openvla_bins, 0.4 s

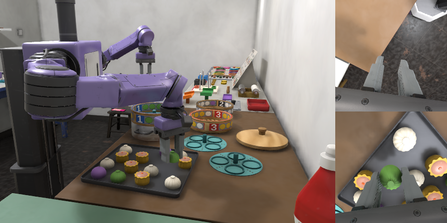R 14 131 819, 1 96 27, -81 16 -56, 38. L -114 -181 1438, 0 96 27, -99 4 -15, 29. Base. Camera 1303, 0 -96 -27

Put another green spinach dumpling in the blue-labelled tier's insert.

115 79 174 128 130 128 101 128 128 128 128 128 128 78 128 128 128
